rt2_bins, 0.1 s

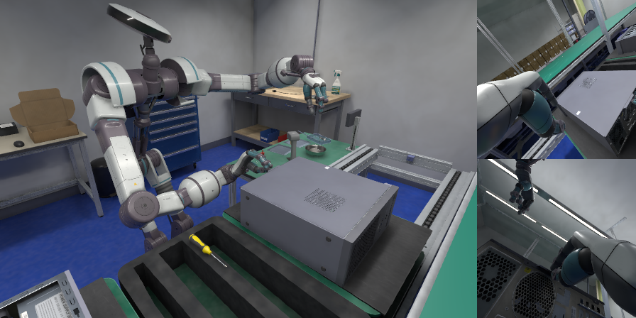R 626 108 1018, 99 -14 -3, 3 -1 100, 0, tips 21 50 152, 30 65 155, 6 63 154. L 717 343 1220, 27 -21 -94, -77 54 -34, 24, tips 21 -27 153, 22 -89 155, 9 -54 93. Base. Camera 1106 -746 1496, -54 74 -41, 81 59 -1

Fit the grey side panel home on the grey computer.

0 129 128 128 128 128 128 254 127 128 128 128 128 128 128 128 128 128 128 128 128 128 128 204 128 128 128 128 128 128 128 128 128 128 128 128
